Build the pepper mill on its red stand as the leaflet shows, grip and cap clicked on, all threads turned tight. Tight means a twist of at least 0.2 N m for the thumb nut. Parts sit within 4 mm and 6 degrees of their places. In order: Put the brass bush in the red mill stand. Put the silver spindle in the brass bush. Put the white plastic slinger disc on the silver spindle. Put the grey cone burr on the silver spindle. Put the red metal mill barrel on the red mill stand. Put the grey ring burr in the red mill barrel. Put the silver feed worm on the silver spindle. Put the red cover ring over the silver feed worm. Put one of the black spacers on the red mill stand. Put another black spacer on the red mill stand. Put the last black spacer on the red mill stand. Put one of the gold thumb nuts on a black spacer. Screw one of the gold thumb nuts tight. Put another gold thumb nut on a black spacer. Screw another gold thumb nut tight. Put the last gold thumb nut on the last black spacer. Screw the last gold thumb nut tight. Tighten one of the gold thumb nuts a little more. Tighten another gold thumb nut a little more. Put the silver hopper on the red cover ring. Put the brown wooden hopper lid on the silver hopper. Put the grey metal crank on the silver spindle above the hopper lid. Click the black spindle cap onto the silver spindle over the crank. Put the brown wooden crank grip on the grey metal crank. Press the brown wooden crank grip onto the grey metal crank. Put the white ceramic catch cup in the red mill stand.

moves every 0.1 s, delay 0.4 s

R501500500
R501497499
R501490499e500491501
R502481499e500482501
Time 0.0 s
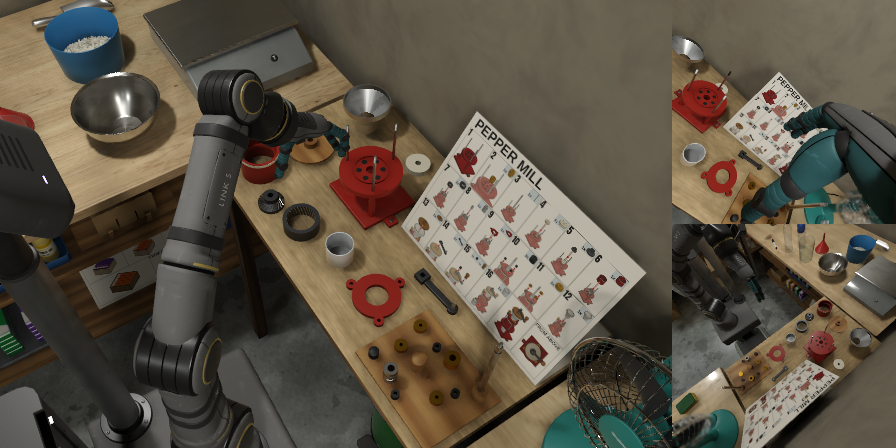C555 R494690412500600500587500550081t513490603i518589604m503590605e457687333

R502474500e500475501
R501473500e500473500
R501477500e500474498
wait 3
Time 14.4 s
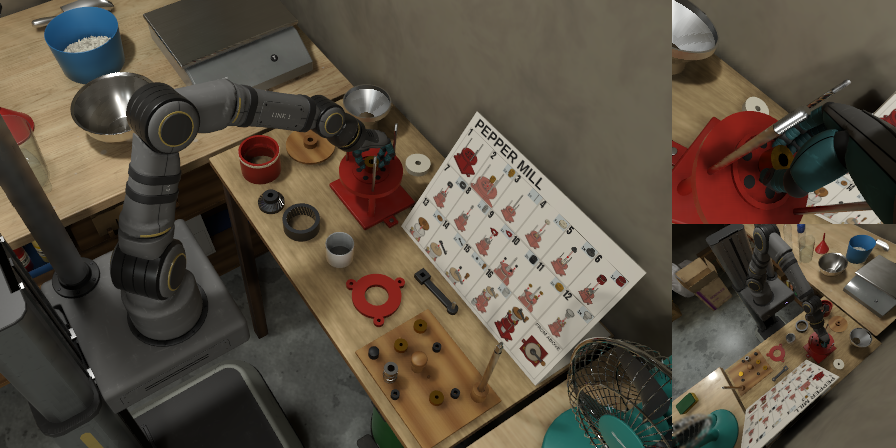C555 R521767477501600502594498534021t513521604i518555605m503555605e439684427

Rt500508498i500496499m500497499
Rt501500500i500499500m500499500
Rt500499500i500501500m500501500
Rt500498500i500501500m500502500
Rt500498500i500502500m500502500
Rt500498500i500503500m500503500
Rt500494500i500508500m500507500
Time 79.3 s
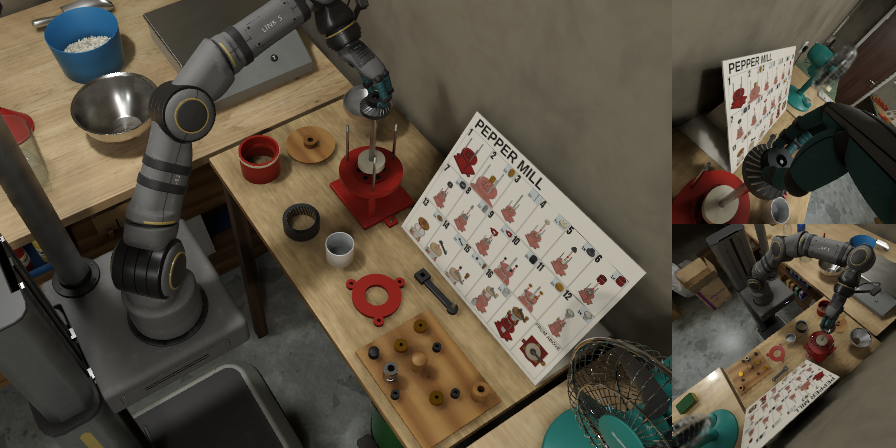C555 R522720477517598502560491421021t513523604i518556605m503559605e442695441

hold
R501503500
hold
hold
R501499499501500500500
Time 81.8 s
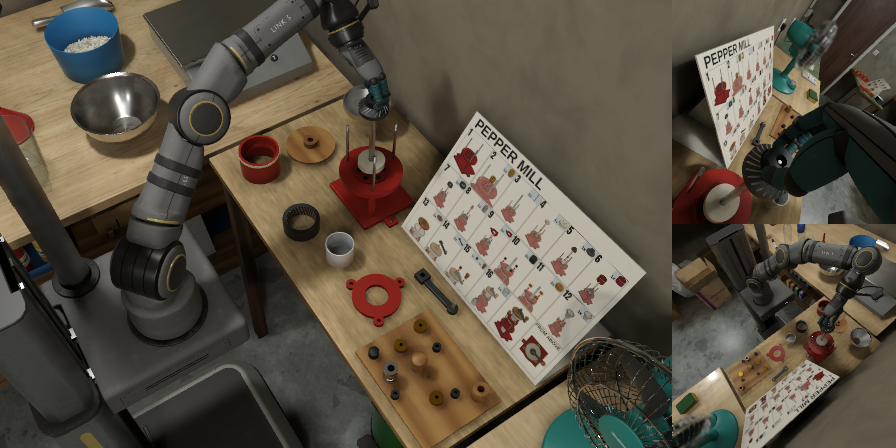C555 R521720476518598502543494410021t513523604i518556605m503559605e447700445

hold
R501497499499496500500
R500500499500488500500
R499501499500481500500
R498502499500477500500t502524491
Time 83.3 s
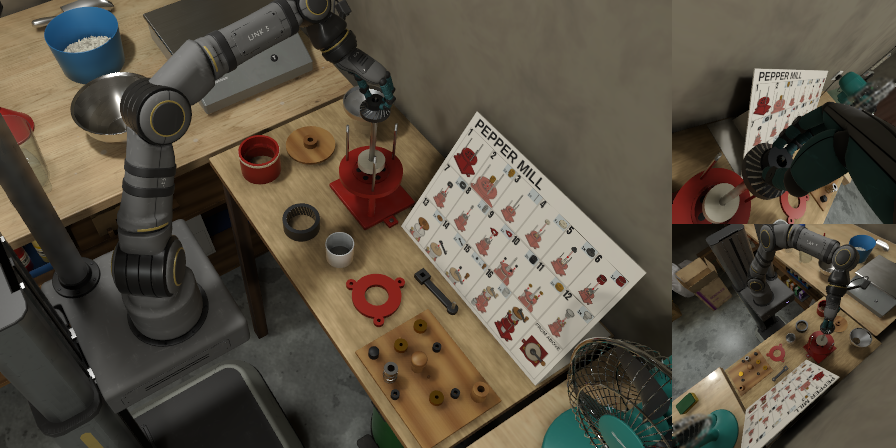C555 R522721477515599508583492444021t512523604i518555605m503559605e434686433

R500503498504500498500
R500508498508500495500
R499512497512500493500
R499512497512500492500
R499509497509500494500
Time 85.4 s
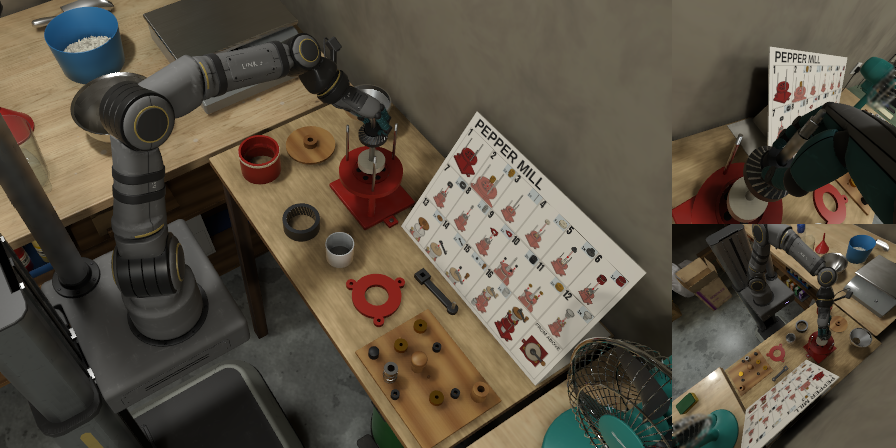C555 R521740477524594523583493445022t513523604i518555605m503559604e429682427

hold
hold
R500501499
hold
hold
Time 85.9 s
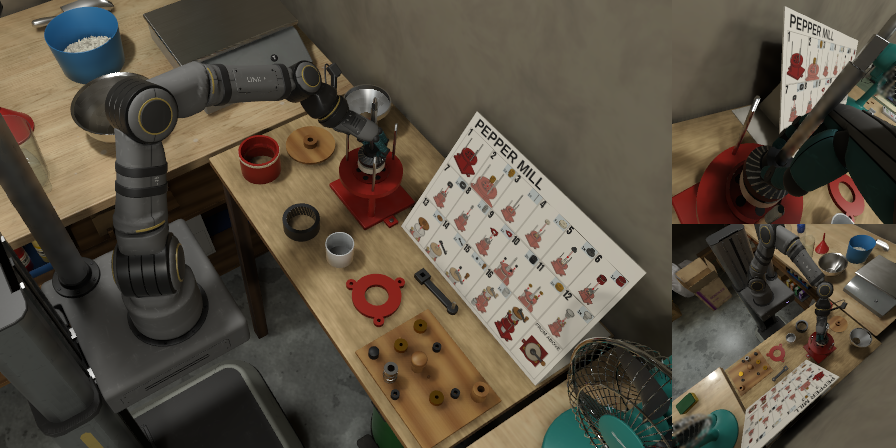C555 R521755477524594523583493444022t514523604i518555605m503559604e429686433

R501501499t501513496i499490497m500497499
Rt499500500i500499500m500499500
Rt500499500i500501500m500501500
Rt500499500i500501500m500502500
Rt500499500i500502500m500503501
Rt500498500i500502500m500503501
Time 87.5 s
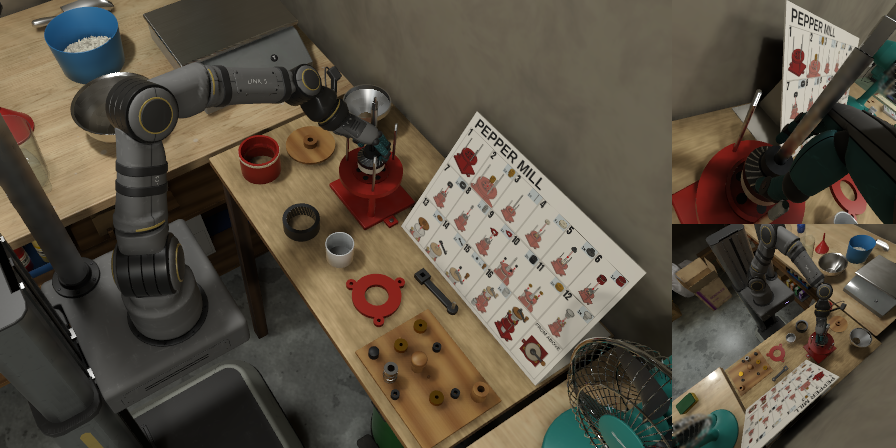C555 R521756477524594523583493444041t513512604i518566605m503566605e429686433

R497456494497502499500
R490456484493504497500
R477468476488505495500
R461487473484503493500
R447506480483500492500
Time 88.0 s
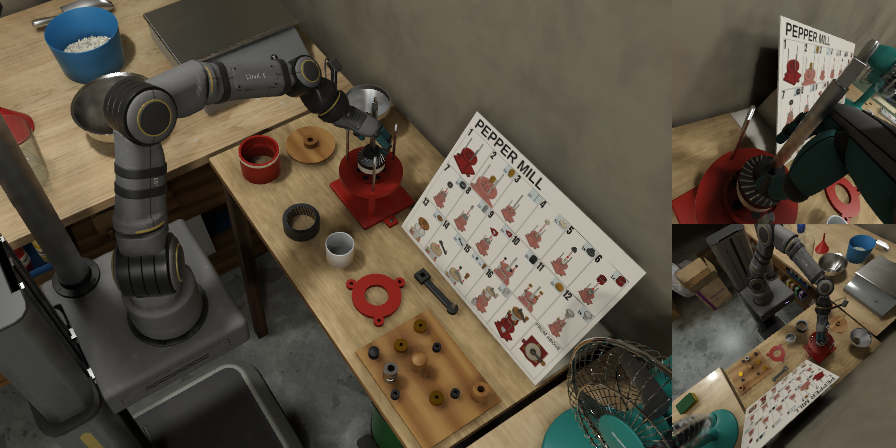C555 R521749477524594523583493444041t513513604i518566605m503566605e429684430

R438518492483497492500e483494480
R435523505484495492500
R434525515485494492500
R435525522487493492500
R437525528488493493500
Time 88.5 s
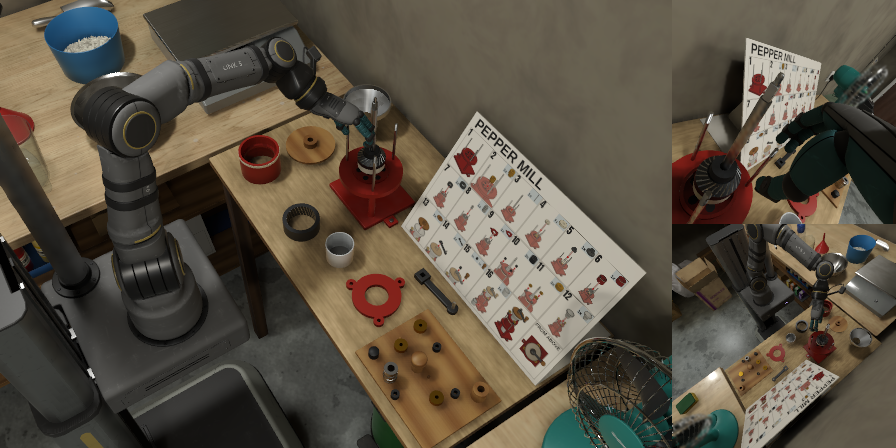C555 R511738468531595508579478443041t513513604i518566605m503566605e425679420

R439526532489492493500
R441526535490492494500
R443528537491492494500
R446529538492491494500
R449532538493490494500
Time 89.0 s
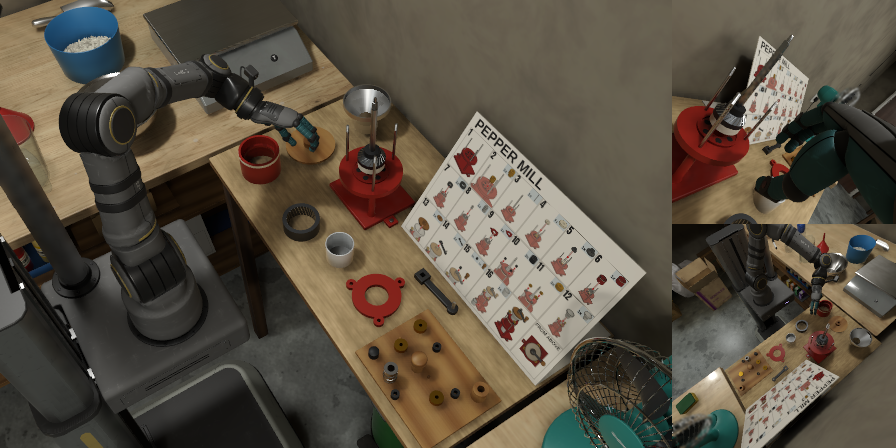C555 R484748474543590493580459456041t513513604i518566605m503566605e415681422

R454534537494490495500
R462535531495490495500
R473536523496490496500
R483530514497491497500
R492519507
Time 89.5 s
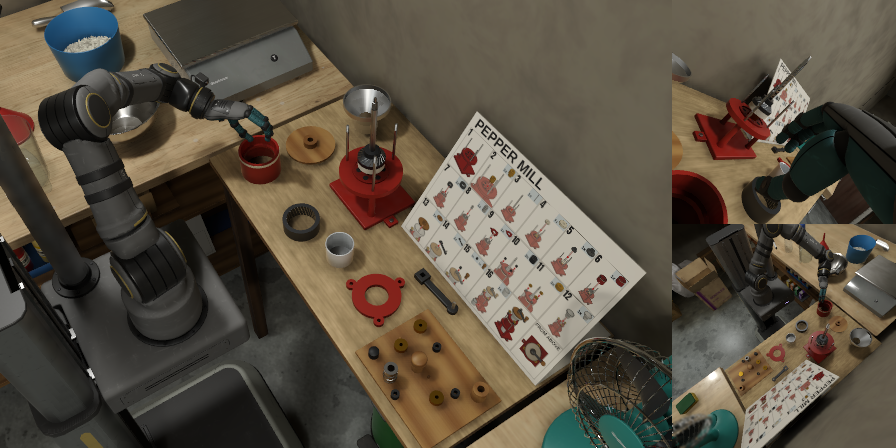C555 R463758487552585487579447470041t513513604i518566605m503566605e401692434

R497508503
hold
hold
hold
R502510500t500503500i500497500m500497500
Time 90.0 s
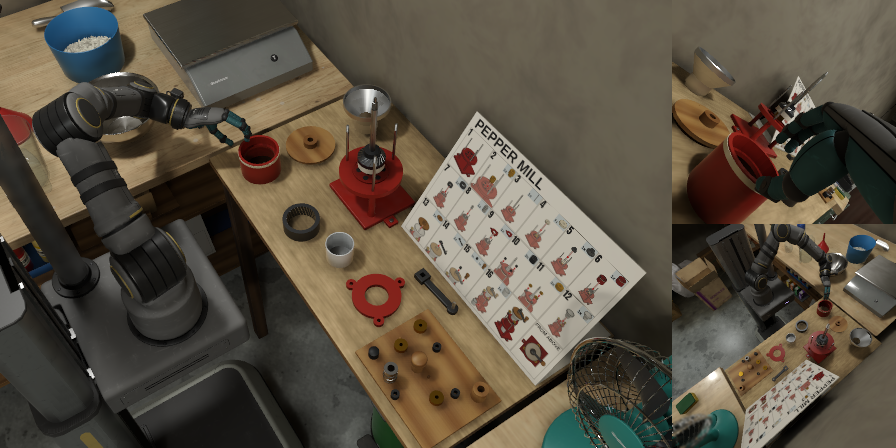C555 R450772498559580489579440485041t513513604i518566605m503566605e394703441

R502519500t500505500i500495500m500495500
R502524500
R502522500t500504500i500495500m500495500
R502514499t500504500i500496500m500496500
hold
Ri499498500m500499500
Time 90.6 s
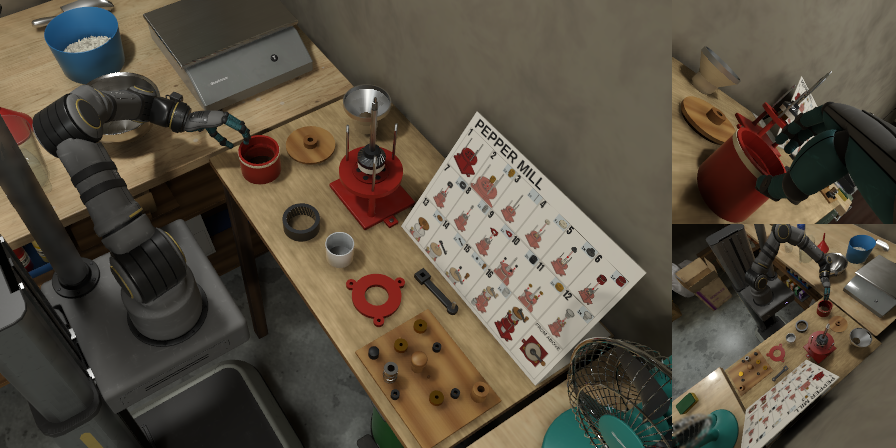C555 R450775498559580489579440486036t513515604i518564605m503563605e393705442

R501501500t501511498i499492498m500496499
Rt500501500i500498500m500499500
Rt500509498i500494499m500497499
Rt499500501i500498501m500496501
Rt499501501i500497501
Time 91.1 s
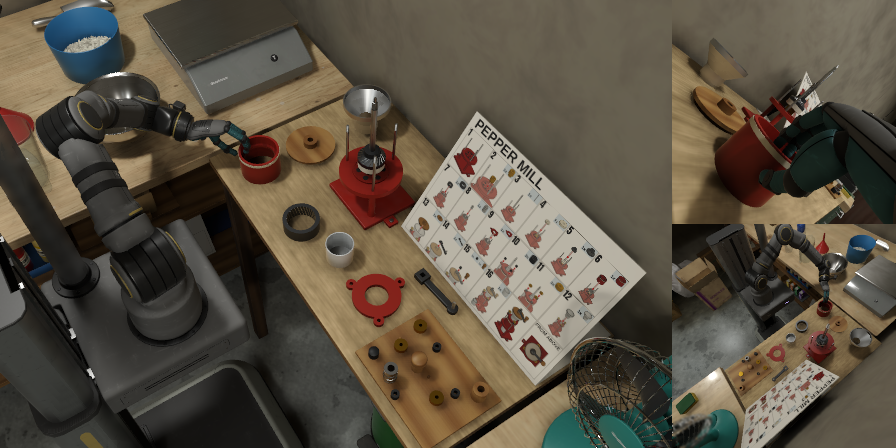C555 R450781498559580489579440486026t513520604i518558605m503558605e392708444

Rt500500502i500497501m500496501
Rt500503500i500495500m500495500
Rt500505500i500494500m500494500
Rt500506500i500494500m500494500
Ri500499500m500494500
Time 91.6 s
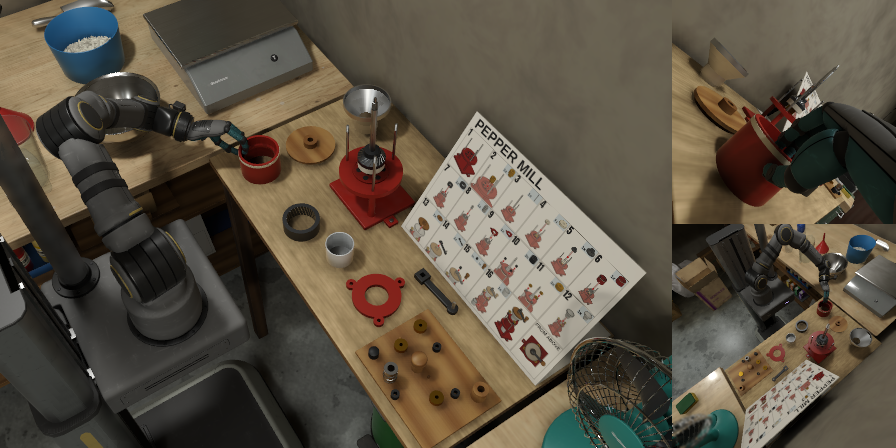C555 R450781498559580489579440486014t513527604i517552605m503554605e392709445

Rt500506498i500493498m500497499
Rt502517493i499485494m501494496
Rt503528486i498478490m501491494
Rt504530484i498477488m501489494
hold
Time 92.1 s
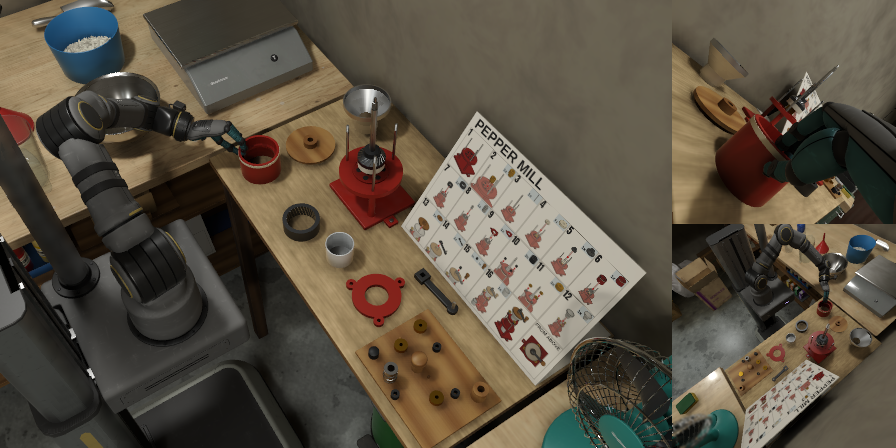C555 R450781498559580489579440486006t513529605i518548607m503547606e392709445

R502494500i498479489
R502485499500500499500m500489494
R504473499500500498500
R507461498501500497500
R512449498501501496500
R519442498501501496500
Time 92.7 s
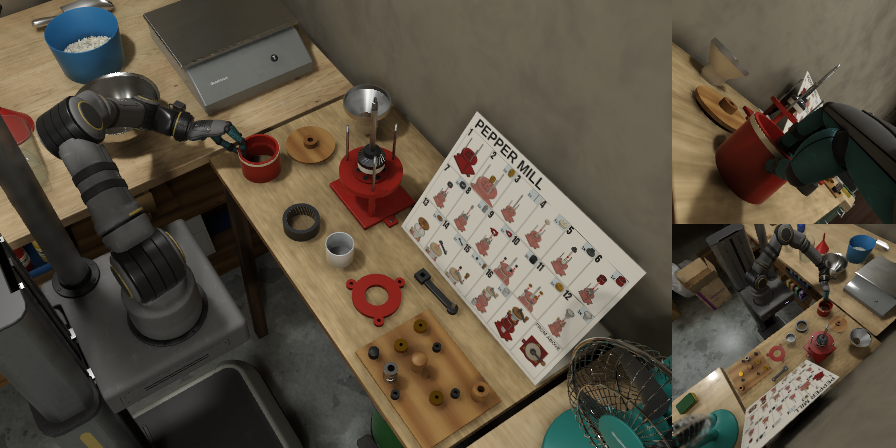C555 R450781498559580490579441486001t513532604i518545605m504546606e392708444

R525438497
R530437495501500497500
R533437493
R535437491500500497500
R537439490e518479480
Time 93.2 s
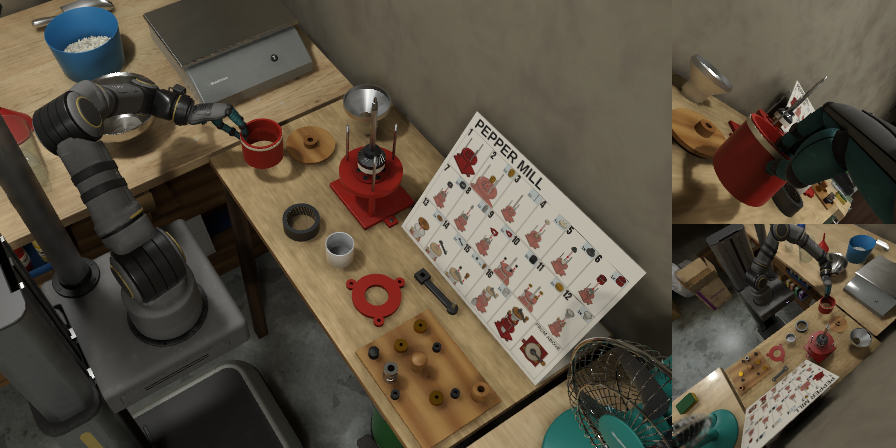C555 R453766498560579490578439485001t511531604i517544605m503546606e395700440

R539440489
R540441489
R541443487500500498500t506529484i499481490m502489493
R543444485
R544446484
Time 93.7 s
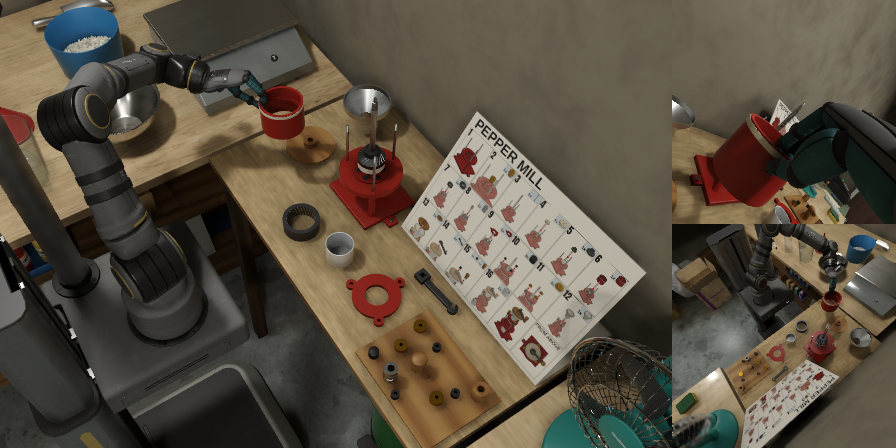C555 R465743496562578491577438485001t511531604i517544605m503546606e403689431

R546447482
R547449480500500499500
R549452478500500500500t506528485i499482491m498488492
R551456475500500501500
R549473474499500501500
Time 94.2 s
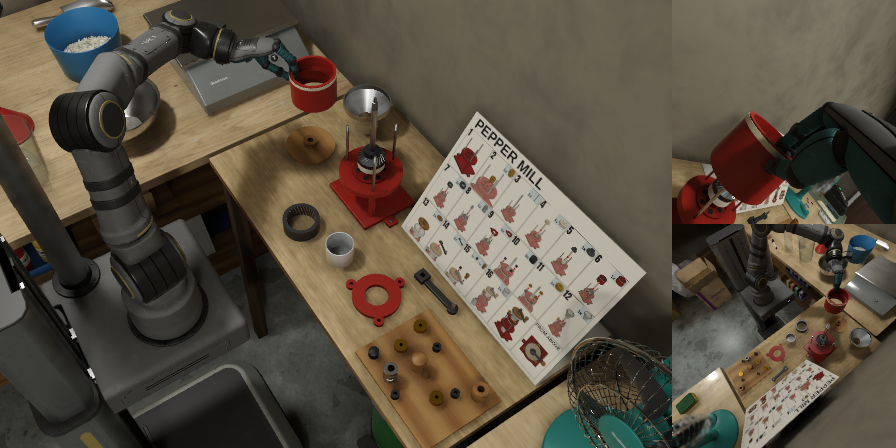C555 R483718491562578491576437485001t512532604i517544605m506546606e413682423

R542497476498500502500m496487492
R530524482498499502500
R517546490
R507556496t508529485
R502556499e490506517
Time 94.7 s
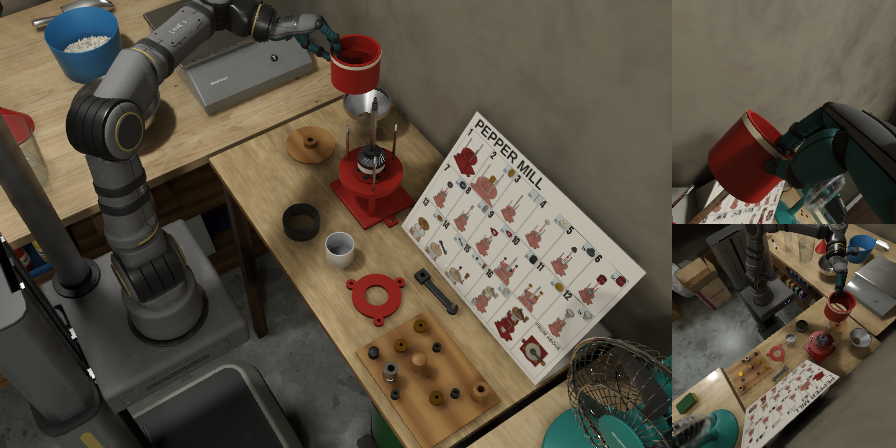C555 R501701484561579490577438485001t512532604i518544605m508546605e421679417

R500549499
R499540499
R499528498
R500515498
hold
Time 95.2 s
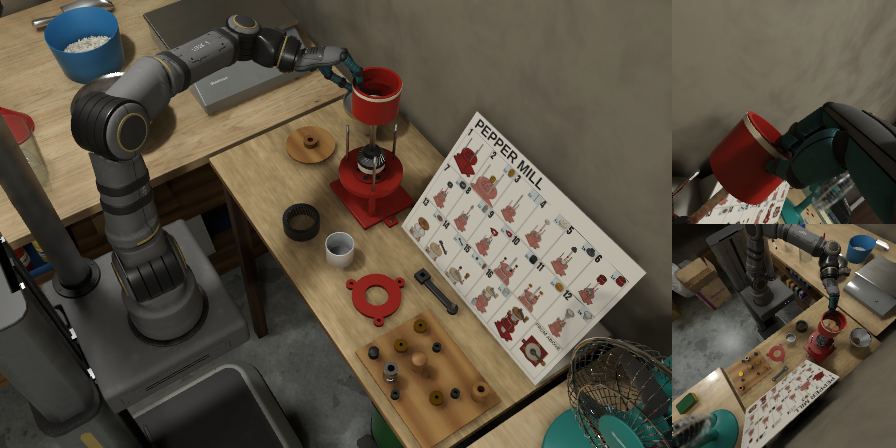C555 R511717479559580489579440486001t512532604i518544605m505547605e421679419

hold
hold
hold
R499499496503500498500
R498503493505500497500t509529484i498483491
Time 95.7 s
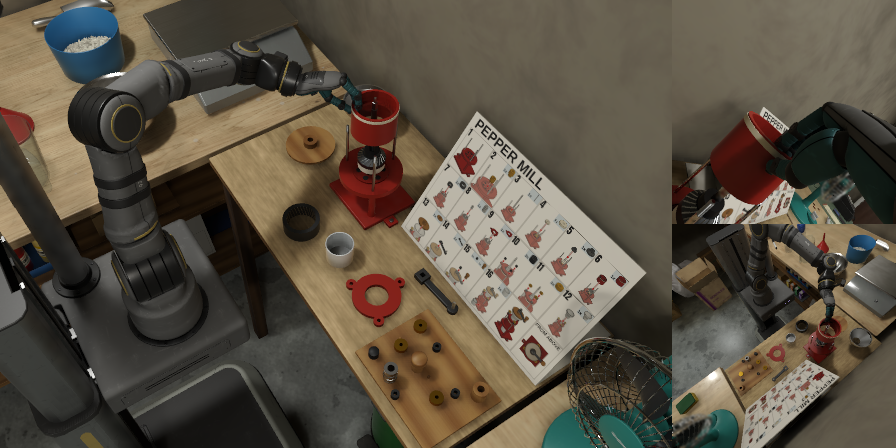C555 R511729478559580489579440486001t512532604i518544605m505547605e419681424

R498512493505500497500
R499522495
R500532498
R500540499
R500543499
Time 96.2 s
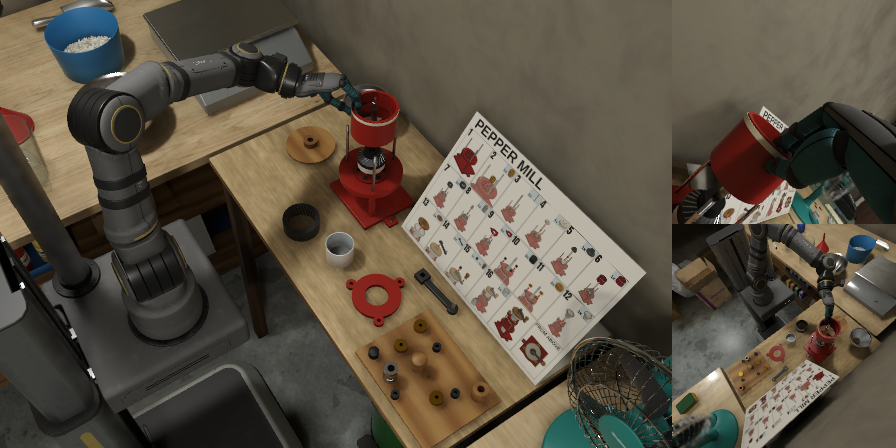C555 R510729478560580491578440485001t513532604i518544605m505547605e419681422

R500543499t501529485i498482491m499492495
R500536498
R500528497
R500517497m500493496
hold
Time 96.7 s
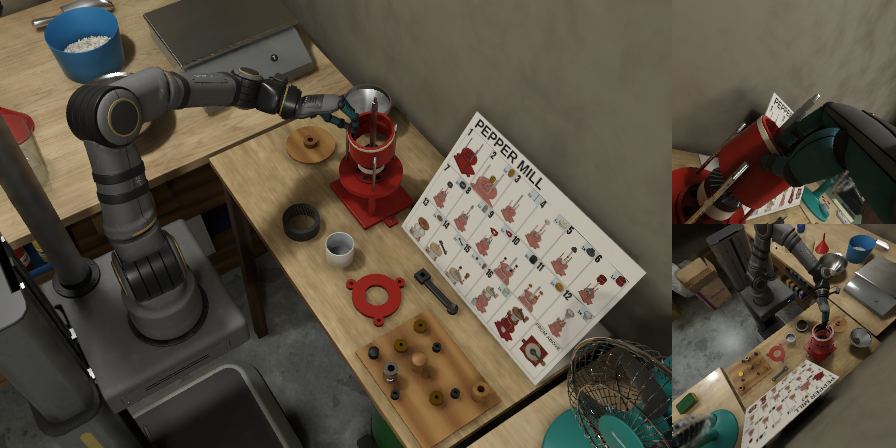C555 R510741477561579494578439483000t519532604i518544605m505543603e416684429

hold
Rt501529485m502493496
hold
hold
R503495503496501503500
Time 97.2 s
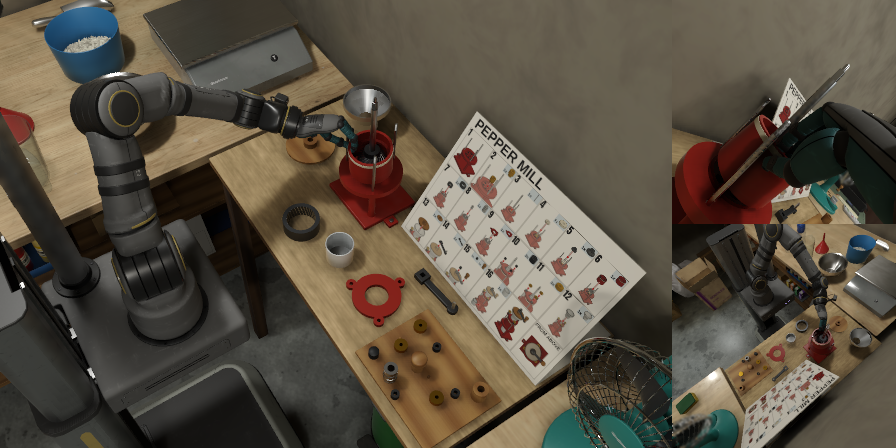C555 R510755477561579494578439484000t517532604i517544605m502544604e414689436

R505494507493501507500t500528485m500492495
R505495507493501507500
R503496505
Rt499528485m502493496
R500497500499499500500
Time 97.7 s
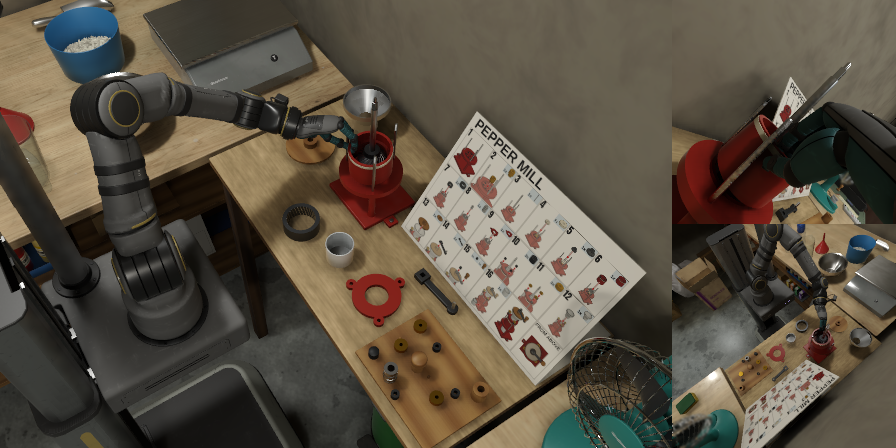C555 R510755477560580493578440484000t517532604i517545605m504544604e415689436

hold
hold
R496501502500500494500
R492504504499500490500t498528485m500491495
R492505504499500490500
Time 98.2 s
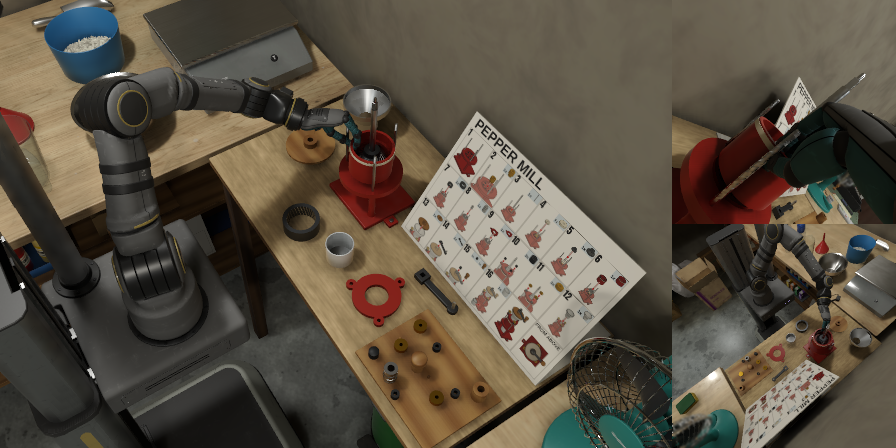C555 R511754479554583487582445487000t517532604i517545605m503544604e417689437

R494504503
R495504503
R496504504
R498503504t497527486i499480490
R500502504
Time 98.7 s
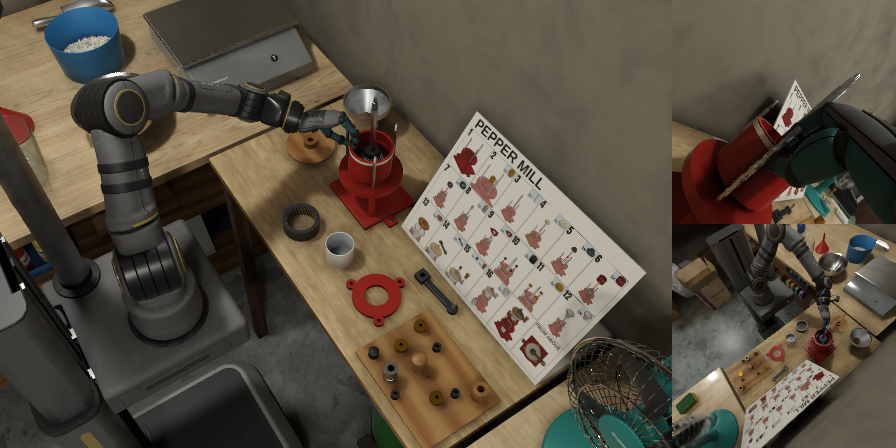C555 R510755479559579487578439487000t516532604i517546605m504544604e415691439

R503501504
R503501504498500500500
R504500504498500503500
R505500504499499505500
R505500504499499506500i498483492
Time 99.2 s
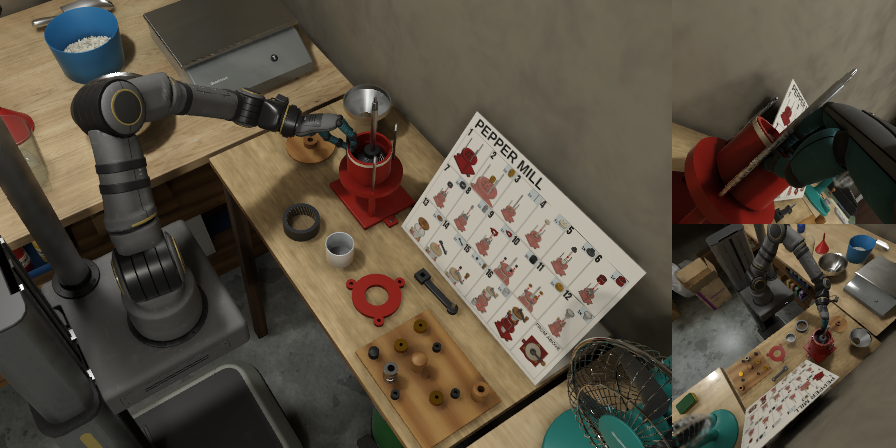C555 R510756479561578488577438486000t515532604i517545605m504544605e414692440

R504500505499499505500
R503500505
R500500504
hold
R499500503498500500500
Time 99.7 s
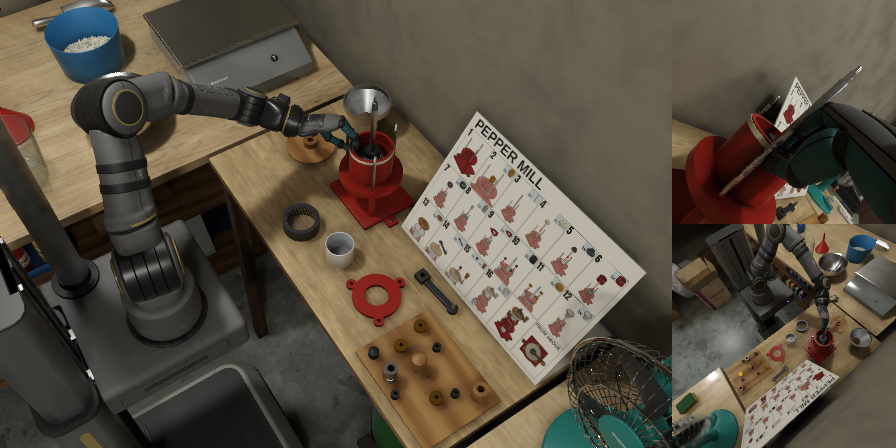C555 R511756479558581489579441486000t513532604i518544605m504546605e416691439

Ri497484492m500488493
hold
hold
R499494503t501527486m497487492
R499490503
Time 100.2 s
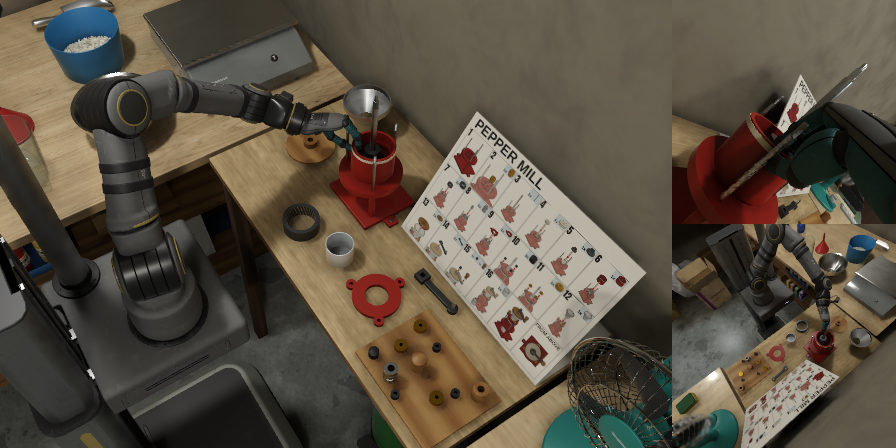C555 R511757479555583489581444486000t512532603i519544605m504546605e417691439

R499489502
hold
R500495499t504527486m500487492
hold
hold
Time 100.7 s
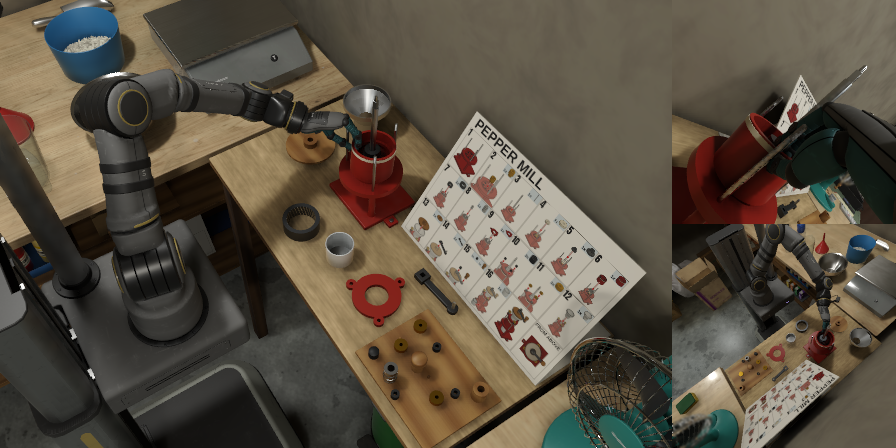C555 R511756480555583488582444486000t512533603i519544605m505546605e417690438

hold
R500498496504500497500
R499498492509500494500t506527486
R498498489512500492500
R497498488513500492500
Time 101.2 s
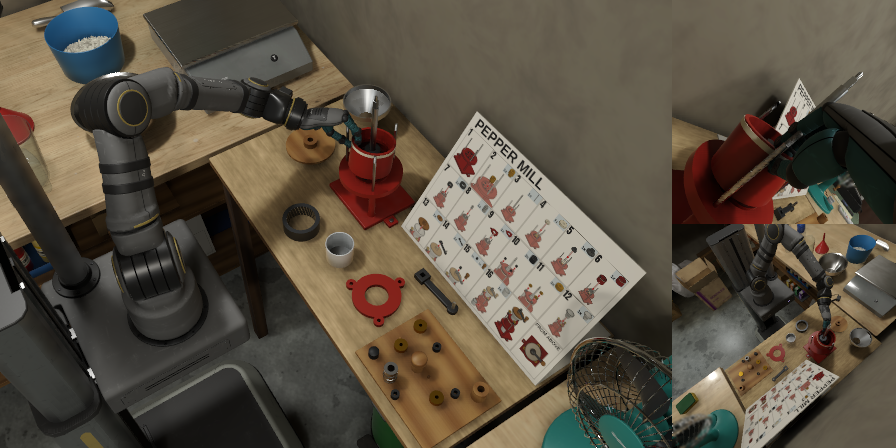C555 R511754480555583488582444487000t510533603i519544605m505547606e417690438

R498498491509500494500m500485491
hold
hold
Rt507527486m502488493
Rt507527486i498483491m503490494
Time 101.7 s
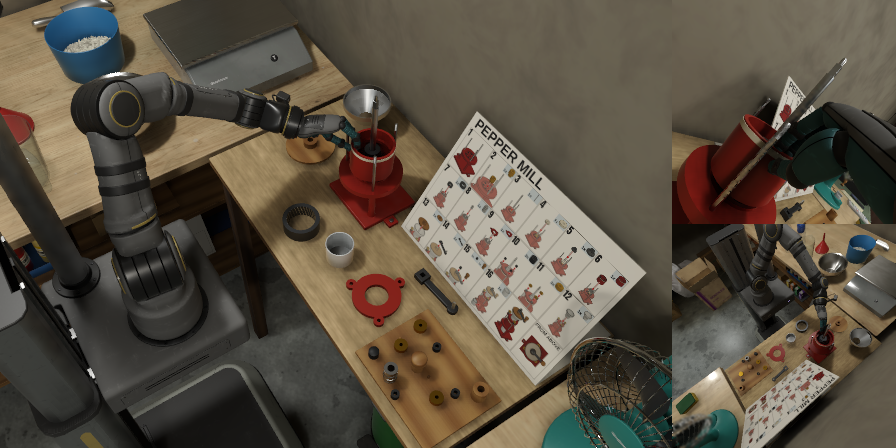C555 R511754477561579498578440480000t511533603i519544605m505547606e415689436

hold
R498500501500500497500
R495504505499500493500i499481490m500487492
R493506506498500491500
R495505505
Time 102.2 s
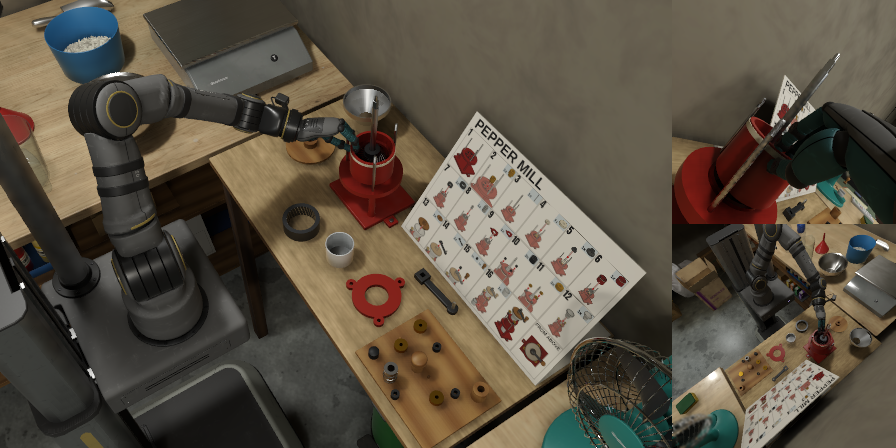C555 R511754477562579500577440478000t512533603i517545605m503546605e414689436

R498503502
R500502500
R501501499
R502500498
R503500498
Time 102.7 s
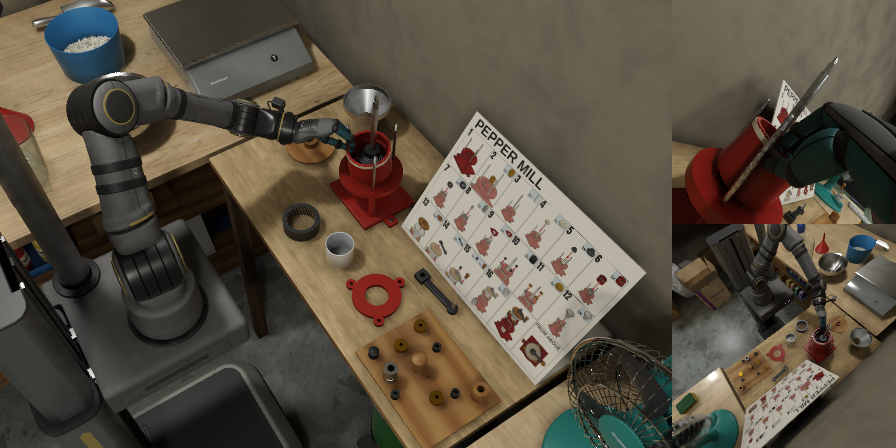C555 R509756479567574499572434479000t515533603i517545605m505544605e411692439

R504499498
R504499498500500501500
R504498498501500503500
R505498498501500505500
R504499498501500505500
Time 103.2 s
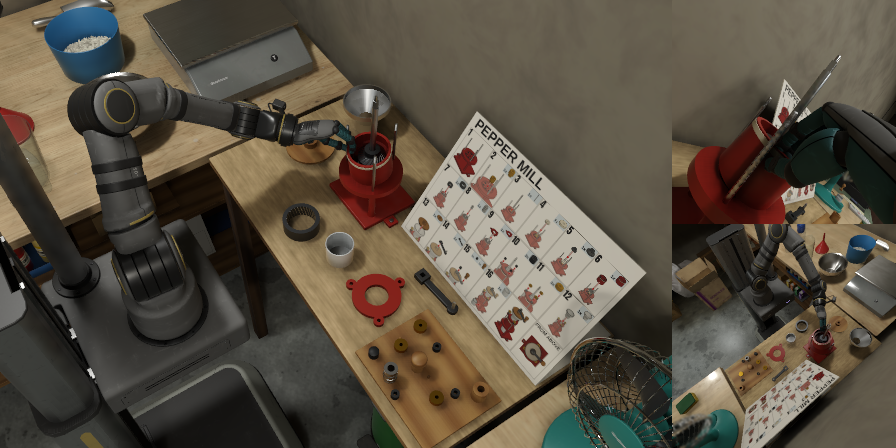C555 R509757479568574499572434479000t515533603i517545605m505544604e411693441

Rt502527486i498481491
hold
R502499498500500500500
Ri497482491
hold
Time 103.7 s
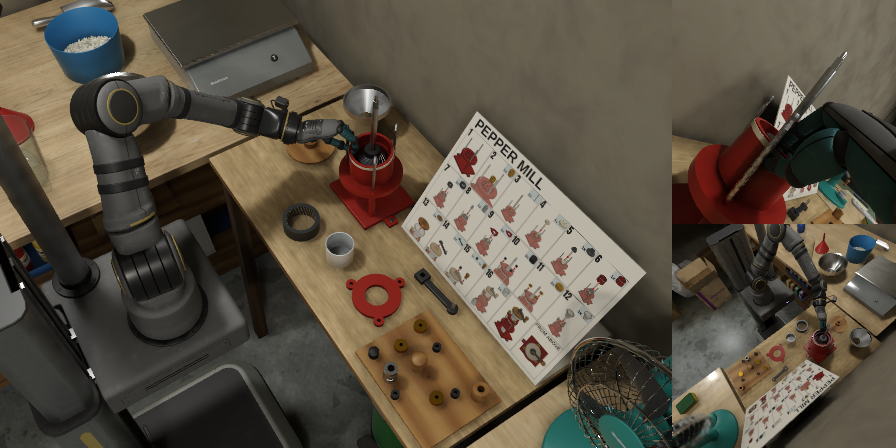C555 R510757478564577500575438479000t515533603i517545605m505544604e413692439

hold
R501500499500500500500t501514494i498491496m499494496
Rt501500500i501500500m500499500
Rt500499500i501501500m500501500
Rt500499500i501501500m501501500
Rt500499500i500502500m501502500
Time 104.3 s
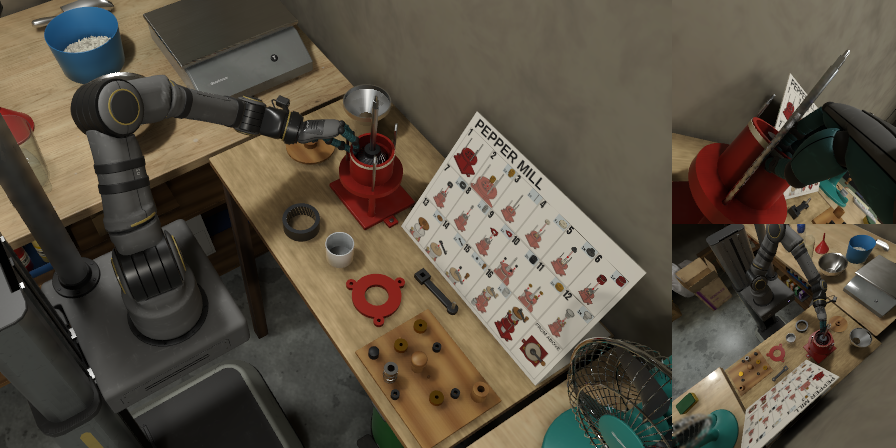C555 R511757478562578500577439478000t514532603i519545605m505545605e414691439

R501500499t500499500i500503500m500503500
Rt499493500i499509500m500509500
Rt498492500i499508500m499508500
Ri499505500
Rt499499500m499502500
Ri499500500
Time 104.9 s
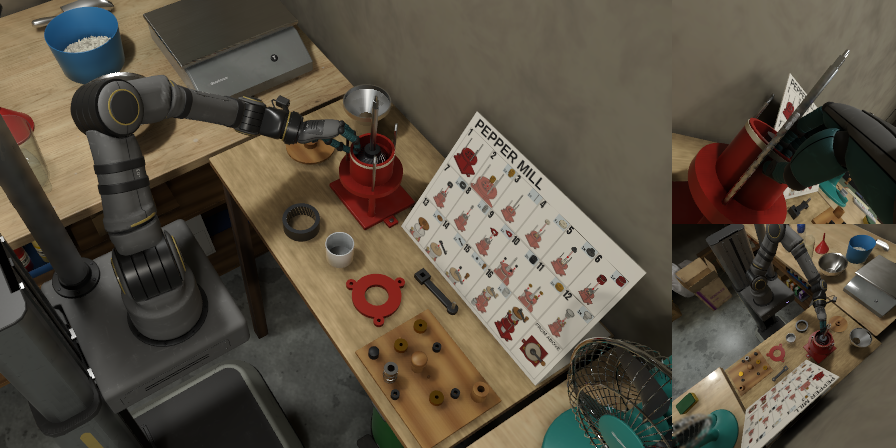C555 R511757478562578500577439478007t514529604i519548606m505548605e414691439

Rm499500500
R501495499
R501487499
R501476499
R501465499
R501455499
R501447499501501501500
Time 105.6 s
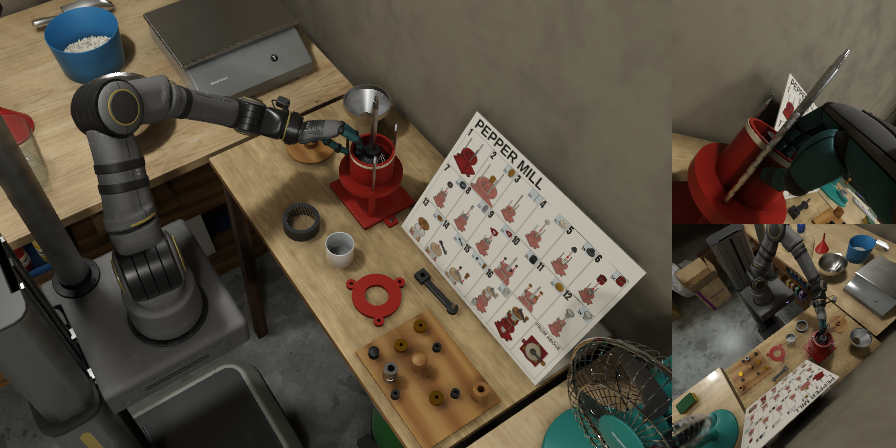C555 R511757478562578500576439478020t513523604i518555606m504555605e414691439

R501452499
R501469499
R501485499500501501500
hold
hold
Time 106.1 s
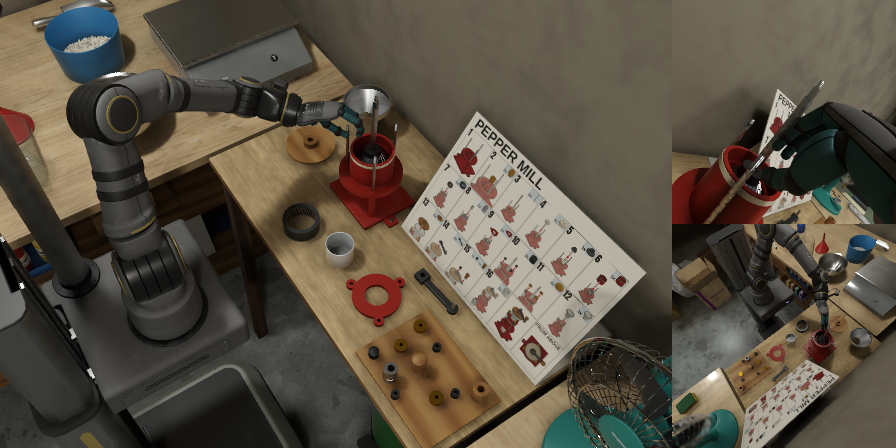C555 R511743478562578500577440478020t513523604i518555606m503555605e416684429

hold
R495504495502505504500t500497501i500503500m500503500
R487509491505510509500t500491501i500509500m500509500
R479522485507513513500t500486500i500514500m500514500
R473536482509514515500t500483500i500517500m500517500
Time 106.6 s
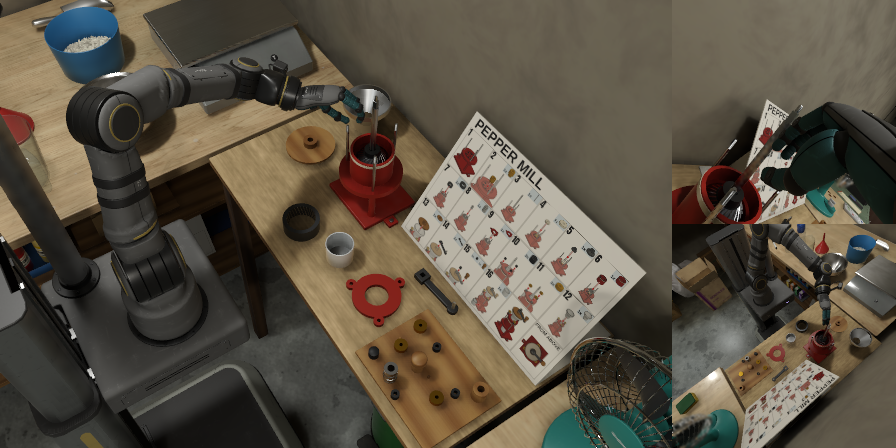C555 R511735478561579500577441477020t513523604i518555606m503555605e418682424

R471547479509514515500t500482500i500518500m500518500e497500499
R470552477510514514500t500482499i500518499m500518500e496501501
R471554476510514513500t500485498m500515500
R472555475511514513500i500508498
R474554474512514513500
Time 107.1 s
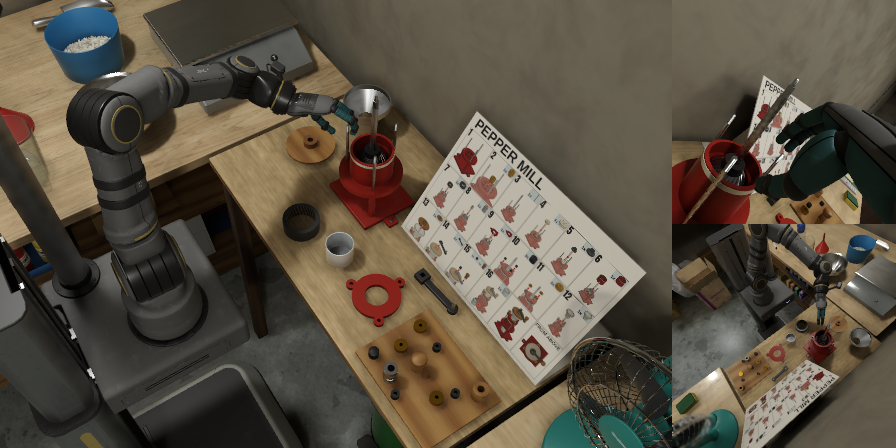C555 R505741474551586499580452464046t513510605i518569606m503569605e419681423

R476552474514514513500
R480546476514513512500
R484539478514512511500
R490529483512510509500
R495519487511509507500
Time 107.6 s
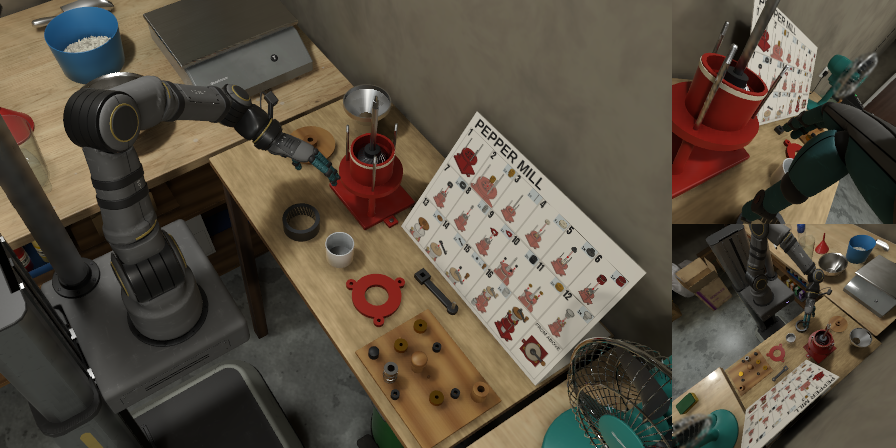C555 R492763465535594504578474443081t513490603i518588604m503589606e418681423

R498510492
hold
hold
hold
hold
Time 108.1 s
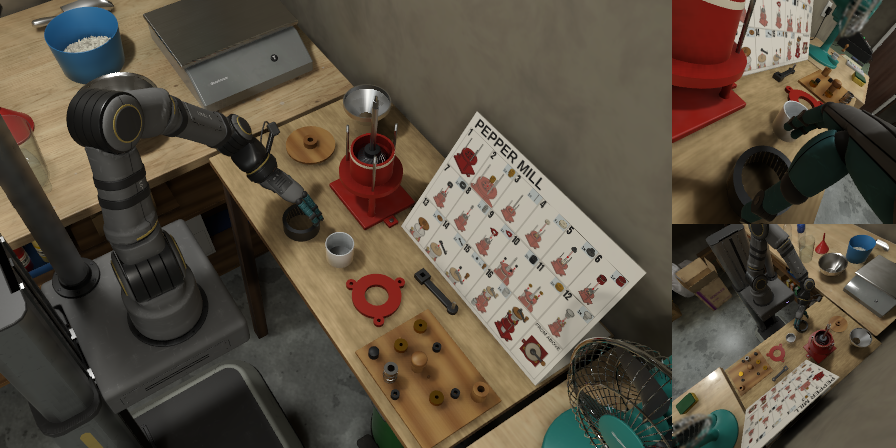C555 R485779457523596517569496428081t513490603i518589604m503589605e419681423

R501500500
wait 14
R500509500
R500517500
R500521500
R500519500
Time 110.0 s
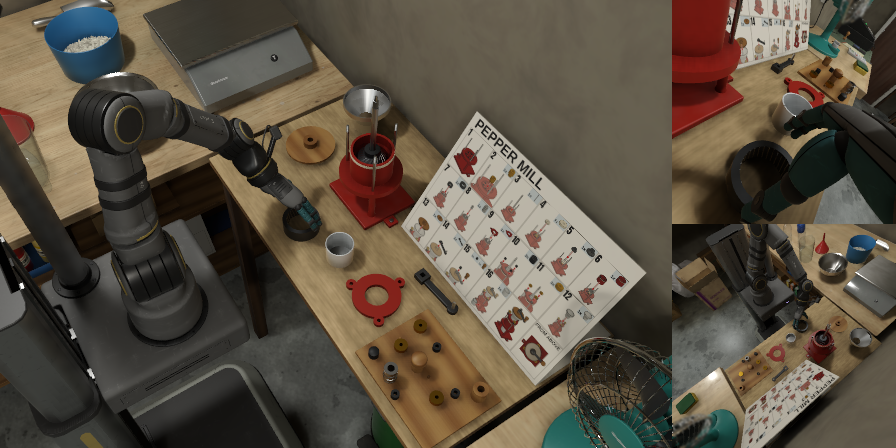C555 R485780456522596519568500426081t513490603i518589604m503589605e420681422

R500513500
R500507500
hold
hold
hold
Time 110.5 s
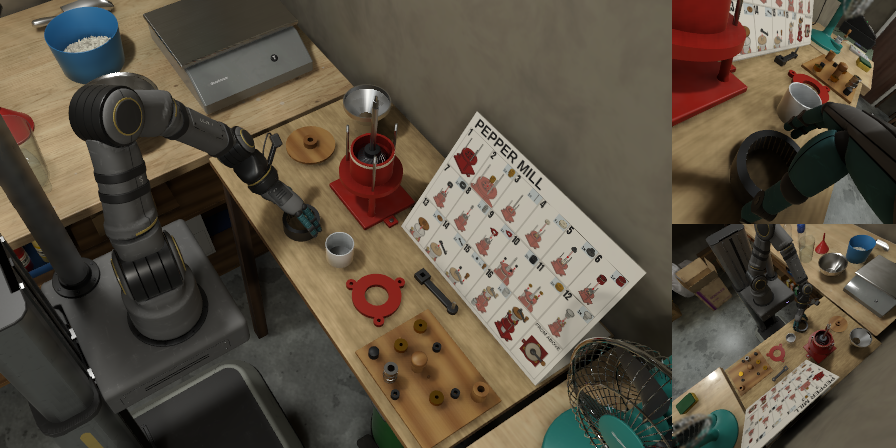C555 R485786456522596519568499426081t513490603i518589604m503589605e418684428

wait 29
Rt500505501i500496501m500499499
Rt500510502i500491502m500495500
Rt500509501i500491501
Rt500507500m500494500
Rt500499500i500501500m500495500
Rt500499500m500495500
Rt500510501i500492501m500498500
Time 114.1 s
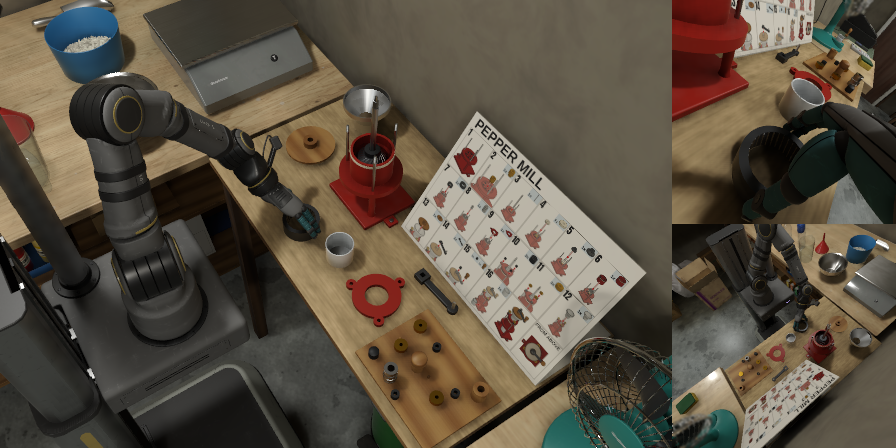C555 R485788457522596519568500426080t513494604i518585605m503588605e417685430

Rt501521500i500485501m500495500
Rt501530499i499480501m500491500
hold
R501499499m500490500
R501492499
R501483500
R501470504500500499500
R500459509499499499500
